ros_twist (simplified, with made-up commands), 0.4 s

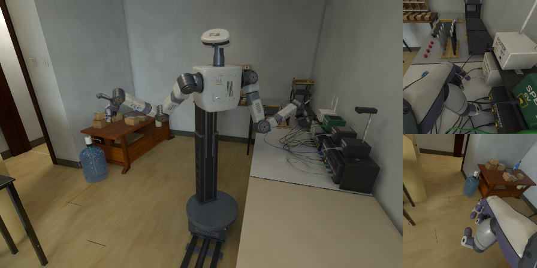R -190 -692 286, 4 -33 -94, -99 -13 0, 11, tips 17 28 106, 17 66 108, 7 43 74, -10 40 66, -21 39 59. L 192 730 199, 31 51 -81, 87 -49 2, 42, tips 15 -7 125, 15 -86 126, 6 -43 74, -10 -40 66, -22 -40 59. Base. Camera 1206 -669 719, -83 39 -39, 43 90 -1

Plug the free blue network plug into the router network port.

right_twist: {linear: {x: 0.000, y: 0.000, z: 0.000}, angular: {x: 0.00, y: 0.00, z: 0.00}}
right_gripper: {position: 0.012}
right_thumb: {thumb_x: 0.000, thumb_y: 0.000, thumb_z: 0.000}
right_index: {index_x: 0.000, index_y: 0.000, index_z: 0.000}
right_middle: {middle_x: 0.000, middle_y: 0.000, middle_z: 0.000}
right_ring: {ring_x: 0.000, ring_y: 0.000, ring_z: 0.000}
right_little: {little_x: 0.000, little_y: 0.000, little_z: 0.000}
left_twist: {linear: {x: -0.192, y: -0.045, z: -0.094}, angular: {x: 0.01, y: 0.00, z: 0.72}}
left_gripper: {position: 0.019}
left_thumb: {thumb_x: 0.000, thumb_y: -0.030, thumb_z: 0.001}
left_index: {index_x: 0.000, index_y: 0.036, index_z: 0.001}
left_middle: {middle_x: 0.000, middle_y: 0.000, middle_z: 0.000}
left_ring: {ring_x: 0.000, ring_y: 0.000, ring_z: 0.000}
left_little: {little_x: 0.000, little_y: 0.000, little_z: 0.000}
cmd_vel: {linear: {x: 0.000, y: 0.000}, angular: {z: 0.000}}
